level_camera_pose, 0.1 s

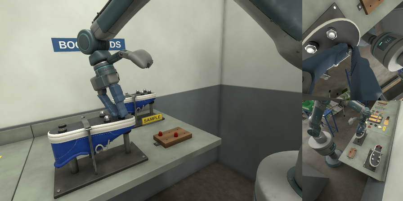R -108 164 494, 29 95 -14, 86 -32 -39, 15. Camera 353, -2 25 97, 100 7 0
R473541373529595486586468461015

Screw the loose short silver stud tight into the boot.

R473541373518595474553468421010
